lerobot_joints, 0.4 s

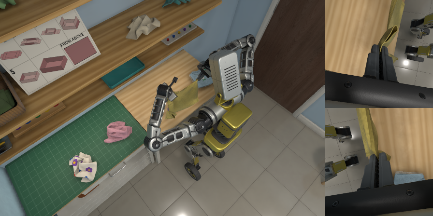R joints 128 43 -90 128 -61 73 -5, 304 -57 1148, 17 34 -93, 98 0 18, 4. L joints 137 76 -90 123 -47 87 -35, 303 203 1219, 22 -50 -84, -97 0 -26, 3. Torso joints 421. Base. Camera -242 702 2303, 40 -31 -86, -64 -77 -3
{"right_j1.pos": 127.5, "right_j2.pos": 43.4, "right_j3.pos": -90.1, "right_j4.pos": 128.3, "right_j5.pos": -61.2, "right_j6.pos": 72.7, "right_j7.pos": -4.8, "right_grip.pos": 3, "left_j1.pos": 137.1, "left_j2.pos": 75.7, "left_j3.pos": -90.3, "left_j4.pos": 123.4, "left_j5.pos": -47.5, "left_j6.pos": 86.6, "left_j7.pos": -34.7, "left_grip.pos": 3, "t1.pos": 420.8, "forward.pos": 0.0, "left.pos": 0.0, "turn_left.pos": 0.0}

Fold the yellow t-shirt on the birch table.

{"right_j1.pos": 127.5, "right_j2.pos": 43.5, "right_j3.pos": -90.1, "right_j4.pos": 128.3, "right_j5.pos": -61.3, "right_j6.pos": 72.7, "right_j7.pos": -4.7, "right_grip.pos": 0, "left_j1.pos": 137.1, "left_j2.pos": 75.7, "left_j3.pos": -90.3, "left_j4.pos": 123.4, "left_j5.pos": -47.5, "left_j6.pos": 86.6, "left_j7.pos": -34.8, "left_grip.pos": 0, "t1.pos": 420.8, "forward.pos": 0.0, "left.pos": 0.0, "turn_left.pos": 0.0}
